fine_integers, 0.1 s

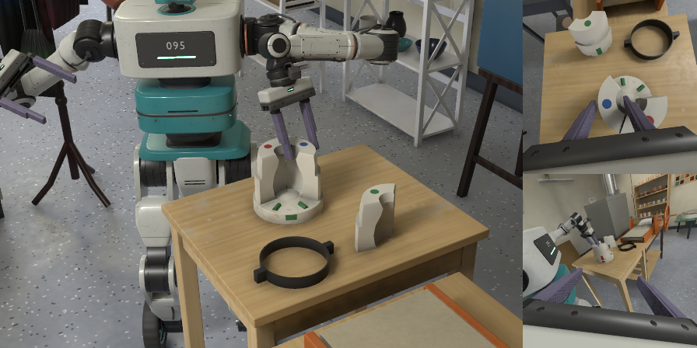R 294 -285 259, 28 90 -34, 82 -41 -41, 128. L 376 317 142, 25 23 -94, 56 -83 -6, 64. Base. Camera 1978 292 998, -87 -4 -50, -2 100 -4
29383,-28525,25939,-18708,-8121,-9305,12800,37582,31704,14224,-28254,-8500,-4720,6383,0,0,0

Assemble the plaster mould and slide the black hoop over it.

29376,-28528,25955,-18708,-8123,-9306,12800,37806,31723,16372,-28254,-8503,-4745,6383,7,-2,0
